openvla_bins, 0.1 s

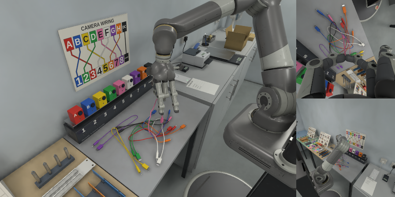R 51 -3 788, -4 86 51, 34 50 -80, 0, tips 0 -12 159, 30 108 170, 0 8 161, -30 94 177. Base. Camera 1558, 1 -80 -60

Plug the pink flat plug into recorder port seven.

128 128 128 128 128 128 0 128 128 128 128 128 128 128 128 128 128 128 128 128 128 128
